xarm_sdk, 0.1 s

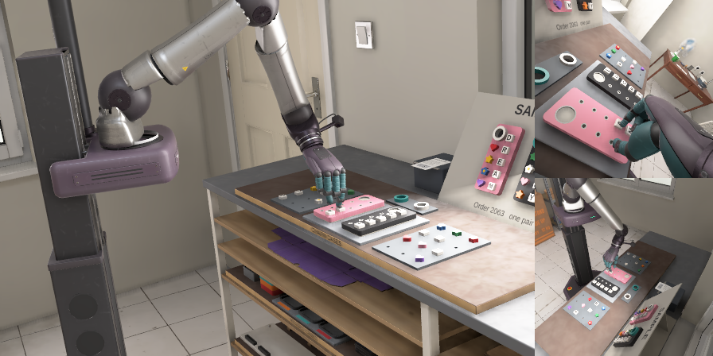R 514 21 67, 0 -1 -100, 33 -94 1, 12, tips 15 27 125, 15 66 125, 7 43 74, -10 40 66, -21 39 60. Base. Camera 145 -1604 639, 12 95 -29, 98 -16 -10
arm.set_servo_cartesian([514.4, 20.8, 66.5, 179.3, 0.0, 19.2])
arm.set_gripper_position(109)
arm.move_thumb(15.2, 27.1, 124.5)
arm.move_index(15.1, 65.6, 125.4)
arm.move_middle(6.6, 43.4, 73.7)
arm.move_ring(-10.1, 39.9, 66.2)
arm.move_little(-21.2, 38.7, 60.0)
base.move(0.0, 0.0, 0.0)

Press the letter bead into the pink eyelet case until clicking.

arm.set_servo_cartesian([513.3, 21.5, 55.1, 179.7, 0.1, 19.3])
arm.set_gripper_position(108)
arm.move_thumb(15.4, 26.4, 124.6)
arm.move_index(14.8, 66.8, 125.8)
arm.move_middle(6.2, 43.0, 73.4)
arm.move_ring(-10.2, 40.2, 65.6)
arm.move_little(-21.3, 39.2, 59.7)
